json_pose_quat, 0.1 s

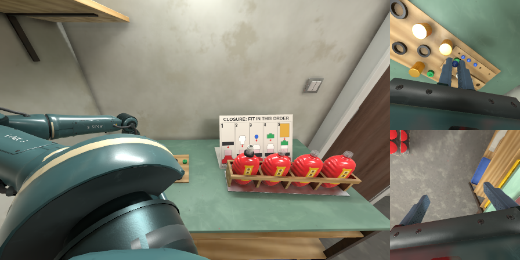R 377 -299 343, 0 0 -100, 0 100 0, 110. L 106 579 138, 0 0 -100, -99 16 0, 13. Base. Head 56 32. Camera 79 74 587, 47 70 -54, 83 -56 0
{"right": {"position": [0.377, -0.299, 0.343], "rotation": [0.000, 0.001, 1.000, -0.001], "gripper": 0.110}, "left": {"position": [0.106, 0.579, 0.138], "rotation": [0.000, 0.649, -0.760, -0.002], "gripper": 0.013}, "base": [0.000, 0.000, 0.000], "head": [0.977, 0.566]}

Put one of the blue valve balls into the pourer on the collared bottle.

{"left": {"position": [0.149, 0.548, 0.157], "rotation": [0.001, 0.649, -0.760, 0.001], "gripper": 0.010}}
